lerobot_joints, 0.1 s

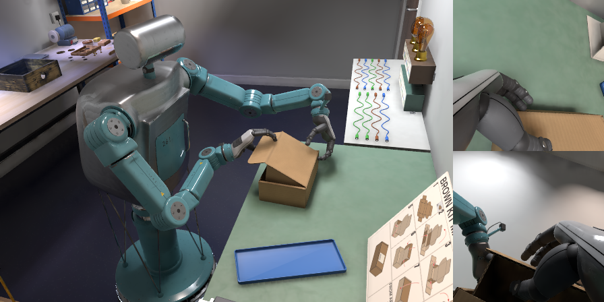R joints 46 6 -85 104 -72 -65 98, 473 138 894, 82 48 -32, 37 -1 93, 35, tips 15 22 125, 21 71 126, 1 74 124. L joints 63 25 -17 64 72 -92 58, 626 182 860, -30 -89 -35, -67 -6 74, 59, tips 15 -10 124, 21 -84 126, 4 -82 125. Torso joints 193. Base. Camera 806 -968 1582, -35 77 -52, 93 37 -8
{"right_j1.pos": 45.7, "right_j2.pos": 6.2, "right_j3.pos": -84.8, "right_j4.pos": 104.5, "right_j5.pos": -71.7, "right_j6.pos": -65.5, "right_j7.pos": 98.4, "right_grip.pos": 37, "right_thumb_x.pos": 14.9, "right_thumb_y.pos": 21.9, "right_thumb_z.pos": 124.6, "right_index_x.pos": 21.4, "right_index_y.pos": 71.0, "right_index_z.pos": 125.6, "right_middle_x.pos": 1.2, "right_middle_y.pos": 73.7, "right_middle_z.pos": 124.2, "left_j1.pos": 62.9, "left_j2.pos": 24.6, "left_j3.pos": -17.0, "left_j4.pos": 64.1, "left_j5.pos": 72.1, "left_j6.pos": -92.1, "left_j7.pos": 58.4, "left_grip.pos": 61, "left_thumb_x.pos": 15.2, "left_thumb_y.pos": -9.5, "left_thumb_z.pos": 124.3, "left_index_x.pos": 21.3, "left_index_y.pos": -84.2, "left_index_z.pos": 125.6, "left_middle_x.pos": 4.4, "left_middle_y.pos": -81.9, "left_middle_z.pos": 125.3, "t1.pos": 192.8, "forward.pos": 0.0, "left.pos": 0.0, "turn_left.pos": 0.0}

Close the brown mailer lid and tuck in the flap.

{"right_j1.pos": 45.6, "right_j2.pos": 5.7, "right_j3.pos": -82.9, "right_j4.pos": 106.4, "right_j5.pos": -64.0, "right_j6.pos": -65.9, "right_j7.pos": 95.3, "right_grip.pos": 36, "right_thumb_x.pos": 15.0, "right_thumb_y.pos": 21.3, "right_thumb_z.pos": 124.7, "right_index_x.pos": 21.4, "right_index_y.pos": 70.7, "right_index_z.pos": 125.5, "right_middle_x.pos": 1.8, "right_middle_y.pos": 70.9, "right_middle_z.pos": 125.3, "left_j1.pos": 62.5, "left_j2.pos": 24.8, "left_j3.pos": -17.2, "left_j4.pos": 65.1, "left_j5.pos": 71.8, "left_j6.pos": -91.9, "left_j7.pos": 58.0, "left_grip.pos": 62, "left_thumb_x.pos": 15.1, "left_thumb_y.pos": -9.4, "left_thumb_z.pos": 124.3, "left_index_x.pos": 21.2, "left_index_y.pos": -84.4, "left_index_z.pos": 125.6, "left_middle_x.pos": 4.2, "left_middle_y.pos": -82.6, "left_middle_z.pos": 125.4, "t1.pos": 192.3, "forward.pos": 0.0, "left.pos": -0.1, "turn_left.pos": 0.0}
